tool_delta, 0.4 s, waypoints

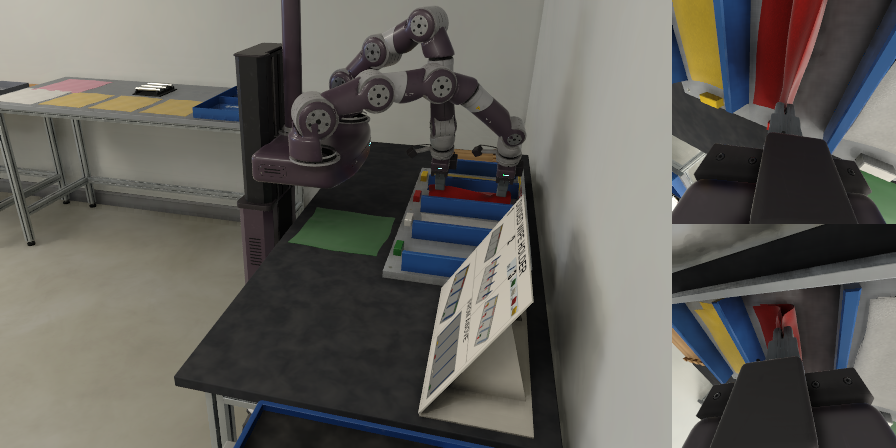R 501 646 1560, 8 93 35, -25 36 -90, 2. L 324 646 1610, 10 93 34, -24 36 -90, 2. Base. Camera 1567, 0 44 90, 100 0 0

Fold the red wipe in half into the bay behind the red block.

R501530518493500500499 L500531519493500500499 B500500500
